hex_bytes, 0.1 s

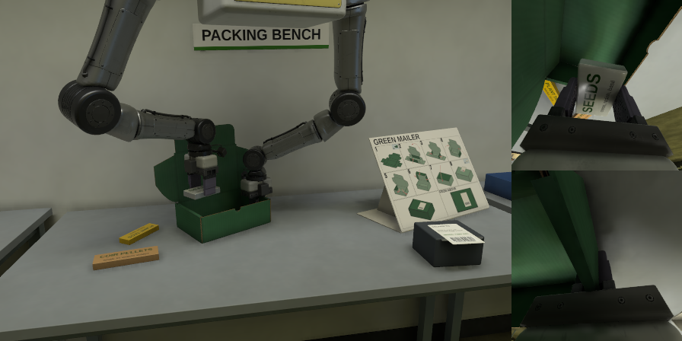R -7 414 1170, 0 100 0, 80 0 60, 9. L -168 305 1049, 0 100 0, 72 0 -70, 57. Base. Camera 1245, -1 24 97, 100 3 0

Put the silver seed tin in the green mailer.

800800800800800800E8C8C27D48798027FE8866EF800800800
